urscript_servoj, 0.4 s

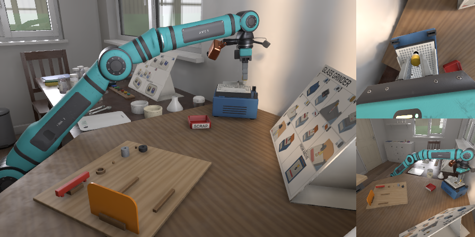R joints -28 41 39 -2 97 -153, 921 455 175, 7 0 -100, 2 -100 0, 23. Base. Camera 884 -707 414, -21 91 -36, 98 22 0
servoj([-0.4945, 0.7125, 0.6747, -0.0352, 1.6847, -2.6726])
rq_move(202)
set_base([0.000, 0.000, 0.0000])

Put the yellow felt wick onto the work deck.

servoj([-0.4944, 0.7025, 0.7109, -0.0351, 1.6584, -2.6716])
rq_move(254)
set_base([0.000, 0.000, -0.0001])
